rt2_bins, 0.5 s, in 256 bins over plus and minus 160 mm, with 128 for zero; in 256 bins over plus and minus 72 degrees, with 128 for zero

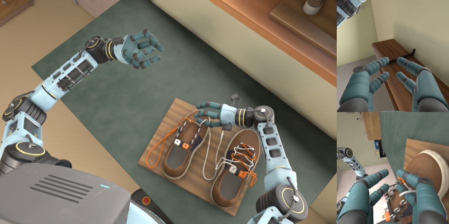R 498 -6 117, -23 92 -33, -1 -34 -94, 16, tips 19 -16 131, 19 16 131, -19 16 131, -19 -16 131. L 509 156 402, 17 -91 38, 98 18 0, 15, tips 19 16 131, 19 -16 131, -19 -16 131, -19 16 131. Base. Camera 149 -127 1025, 31 23 -92, 48 -88 -6

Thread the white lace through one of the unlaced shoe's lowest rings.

0 128 135 151 128 128 128 219 128 128 128 128 128 128 128 128 128 128 128 128 128 128 128 128 128 128 220 128 128 128 128 128 128 128 128 128 128 128 128 128 128 128
